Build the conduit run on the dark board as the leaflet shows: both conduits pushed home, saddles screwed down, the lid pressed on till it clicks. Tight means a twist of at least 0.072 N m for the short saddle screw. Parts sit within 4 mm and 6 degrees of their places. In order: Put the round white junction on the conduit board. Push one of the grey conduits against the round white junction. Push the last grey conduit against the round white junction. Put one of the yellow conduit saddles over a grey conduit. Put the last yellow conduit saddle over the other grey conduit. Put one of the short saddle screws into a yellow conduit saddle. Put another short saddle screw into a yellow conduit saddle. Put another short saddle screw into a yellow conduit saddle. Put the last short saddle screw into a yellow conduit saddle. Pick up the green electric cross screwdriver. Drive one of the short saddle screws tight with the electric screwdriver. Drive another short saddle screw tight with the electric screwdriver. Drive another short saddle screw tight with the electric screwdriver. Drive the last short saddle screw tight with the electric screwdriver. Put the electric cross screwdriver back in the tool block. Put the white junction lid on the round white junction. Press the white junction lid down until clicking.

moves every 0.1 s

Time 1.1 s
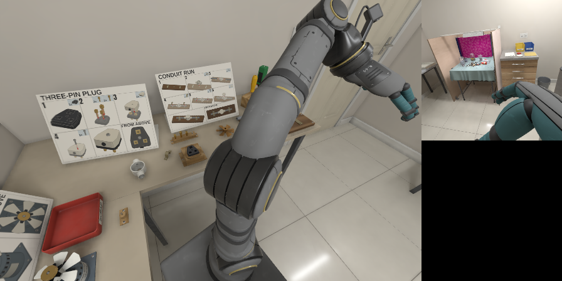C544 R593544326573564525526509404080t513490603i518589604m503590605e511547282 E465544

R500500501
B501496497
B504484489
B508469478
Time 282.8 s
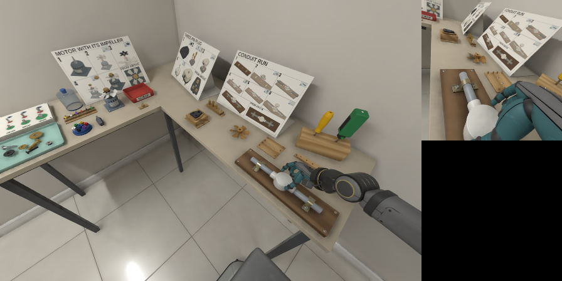C547 R564629325459591506513500599040t513503605i513574606m505537561e595568221 E547548

Rt500499500i500501500
hold
hold
Rt500501500
Rt500506500i500493500
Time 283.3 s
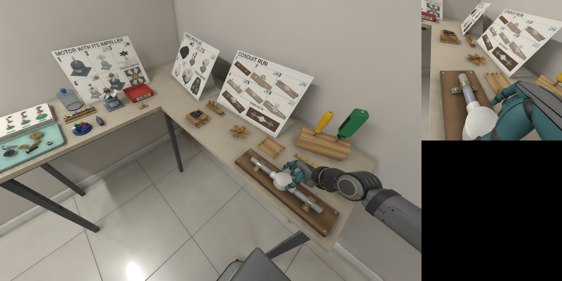C547 R564628325459591506513500599042t513502605i513576606m505537562e595568220 E547548

Rt500500499i500499500
Rt500501500i500498500
Rt501512500i501489500m500500499
Rt500501500i500500499m500499500
Rt500506500i500495500
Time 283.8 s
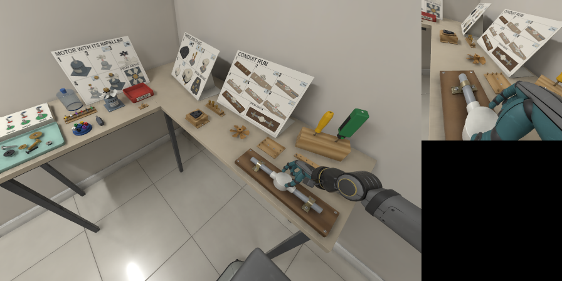C547 R564628325459591506513500599029t513510605i513567606m505537562e595568221 E547548

Rt500498500i500504500m500500501
Rt500498500i500499500
Rt500505499i500493499m500500499
Rt500501500i500499500m499500500
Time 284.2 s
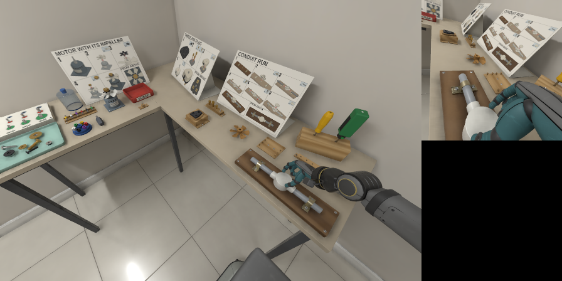C547 R564628325459591506513500599031t513509605i513568605m505537562e595568221 E547548

Rt500506499i500494499m500500499
Rt501513498i501488498m500500498
Rt500502500i500498500m500500501
Rt500507499i500493499m500500499
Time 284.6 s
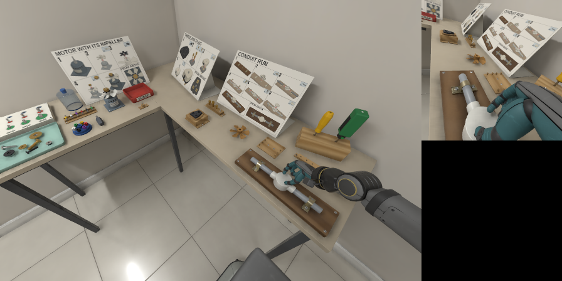C547 R564628325459591506513500599018t513517604i513560605m505536561e595568221 E547548

Rt499498501i499504501m500500502
Ri500502501m500500501
R500501500t500505500i500496500m500500501
R500502500t500502500i500499500
R500504500t500507499i500493499
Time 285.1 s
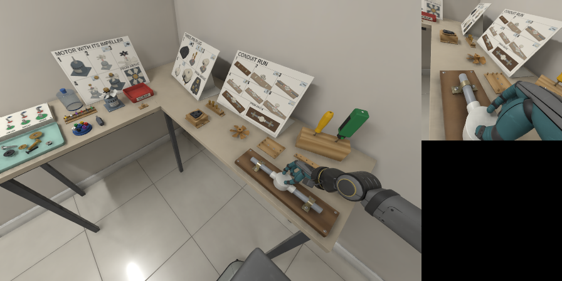C547 R564628325459591506513500599014t513520604i513558605m505536562e595568221 E547548

R501504499t500499500i500502500
R501505499
R501505499
R500506500499500500500t499496501
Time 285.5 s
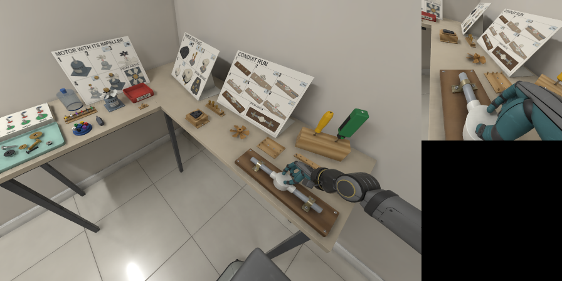C547 R567631327459591506513500599012t514522604i513558605m505536562e599569223 E547548

R500508500t499495501i499502501
R500509500t498495501
Rt498495501i499503501
Rt498494501
Rt497494501i498504501
R499509499
Rt497493501i498505501
Rt497493501i498506501
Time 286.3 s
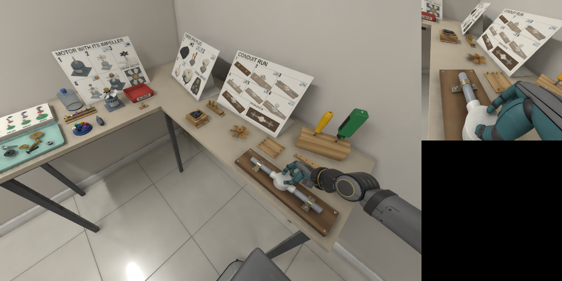C547 R567631327459591506513500599013t514521604i513557605m505536562e599570224 E547548

R500507499t496490501i498508501
R500498499t496488501i498510500
R500487499
R500475499t496485500i498514500e499500494
R500466500t500496500i500503500
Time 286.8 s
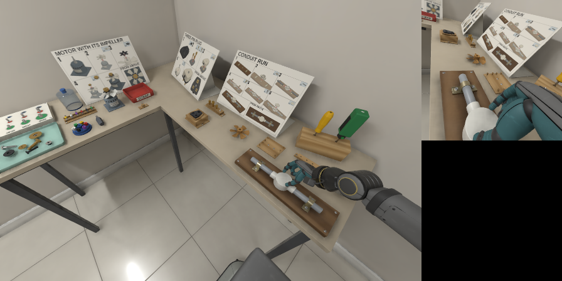C547 R564626325459591505514501599029t510510605i511567605m505536562e595567220 E547548

R500464499t502499500i501502500
R501466500t502502500i501499500
R501476500t502502500
hold
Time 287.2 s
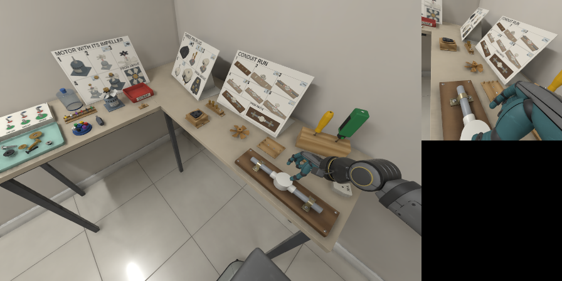C547 R564615325459591505514501599030t512509605i512569605m505536562e594567218 E547548

R500496500
hold
hold
R499488493t500497500i501503500
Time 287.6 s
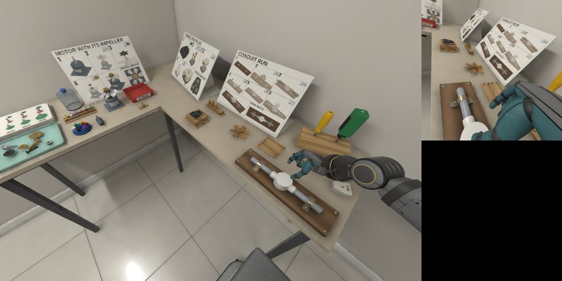C547 R564614325459591505513501599030t513510605i512569605m505536562e594567218 E547548

R497476486
R496465480t500492500i500508500
R495463478t500497500i500502500
R495462478t500493500i500506500
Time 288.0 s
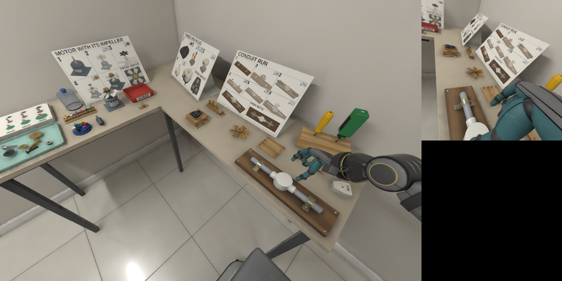C547 R562603318459591505514500599038t513505605i513574605m505536562e593566213 E547548

R495463478t500496500i500503500
R495462478t500491500i500509500
R495464479t500491499i500508499
R497474485
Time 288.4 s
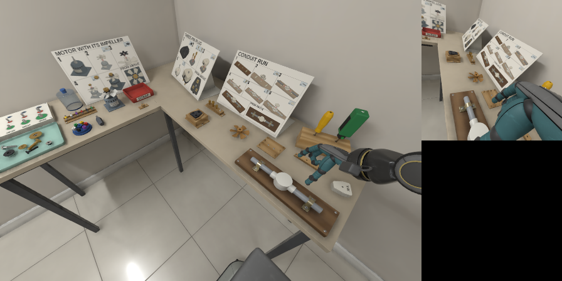C547 R560591311459591505514500599052t512495605i513584605m505536562e591565207 E547548

R498486491i500503500
Rt500499500
hold
hold
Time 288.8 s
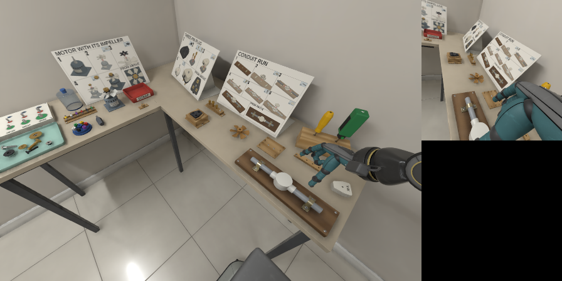C547 R560589310459591505513501599056t512493604i513586605m505536562e590565206 E547548

hold
hold
hold
hold
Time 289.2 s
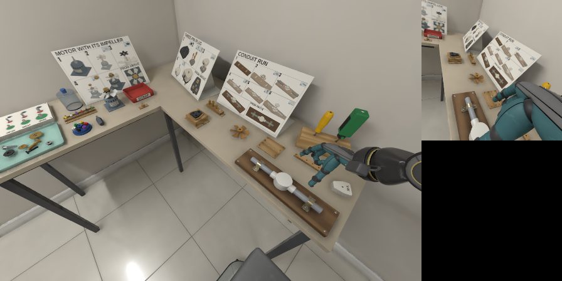C547 R560589310459591505513501599055t512493604i513586605m505536562e590565206 E547548

hold
hold
hold
hold
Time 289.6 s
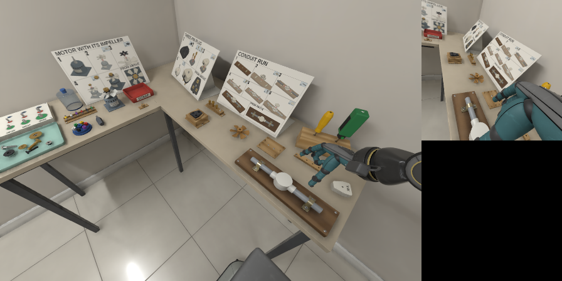C547 R560589310459591505513501599055t512493604i513586605m505536562e590565206 E547548

done
